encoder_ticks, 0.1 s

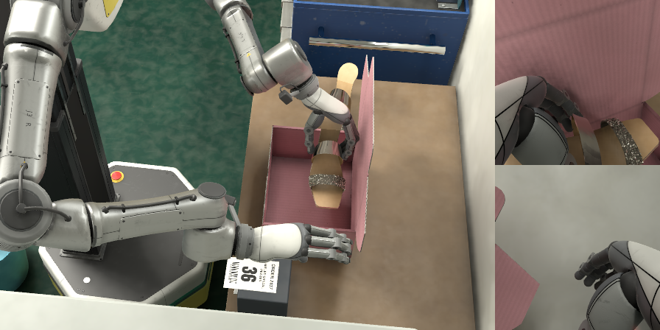R joints 1 74 -28 111 137 27 -55, 599 -466 1072, 69 17 -71, 72 -11 68, 91, tips 10 -2 134, 25 105 135, 6 104 135, -11 105 131. L joints 33 3 -59 85 -1 -67 82, 595 -155 978, 1 -37 -93, -100 -3 0, 56, tips 13 -14 134, 25 -88 135, 6 -85 135, -11 -83 131. Torso joints 945. Base. Camera 554 -1182 2315, -8 58 -81, 99 13 0
2056,2893,1731,3314,3606,2351,1420,91,10,-2,134,25,105,135,6,104,135,-11,105,131,2423,2083,1381,3020,2040,1280,2981,56,13,-14,134,25,-88,135,6,-85,135,-11,-83,131,945,0,0,2048

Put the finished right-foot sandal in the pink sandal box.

2057,2894,1730,3317,3609,2353,1418,91,10,-3,133,25,105,135,6,104,135,-11,105,131,2429,2070,1380,3000,2032,1290,2990,42,14,-44,128,23,-68,132,6,-75,133,-11,-80,131,945,0,0,2048
